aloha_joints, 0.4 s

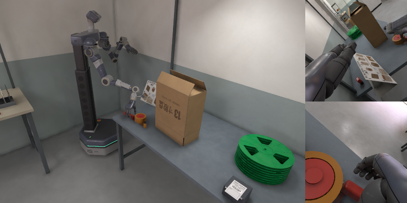R joints 15 31 -1 43 -38 -82 118, 479 -440 50, 12 -8 -99, -52 -85 1, 64, tips 15 8 124, 21 86 125, 4 88 125, -12 88 122, -27 90 109. L joints 69 44 -47 127 82 -92 -15, 384 177 442, 20 -23 -95, -61 73 -30, 30, tips 55 -104 74, 26 -143 96, 4 -154 102, -18 -145 97, -40 -122 85. Torso joints 660. Base. Camera 706 -1958 996, -2 89 -46, 100 4 2
[1.205, 0.774, -0.819, 2.218, 1.431, -1.611, -0.263, 0.31, 0.055, -0.104, 0.074, 0.026, -0.143, 0.096, 0.004, -0.154, 0.102, -0.018, -0.145, 0.097, -0.040, -0.122, 0.085, 0.266, 0.544, -0.025, 0.759, -0.655, -1.426, 2.058, 0.67, 0.015, 0.008, 0.124, 0.021, 0.086, 0.125, 0.004, 0.088, 0.125, -0.012, 0.088, 0.122, -0.027, 0.090, 0.109, 0.660, 0.000, 0.000, 0.000]

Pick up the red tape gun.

[1.205, 0.774, -0.819, 2.219, 1.431, -1.611, -0.263, 0.31, 0.056, -0.104, 0.074, 0.026, -0.143, 0.097, 0.004, -0.154, 0.102, -0.017, -0.145, 0.097, -0.040, -0.122, 0.086, 0.267, 0.563, -0.027, 0.667, -0.661, -1.368, 2.104, 0.52, 0.015, 0.016, 0.124, 0.021, 0.078, 0.125, 0.004, 0.081, 0.125, -0.012, 0.079, 0.122, -0.027, 0.081, 0.109, 0.660, 0.000, 0.000, 0.000]
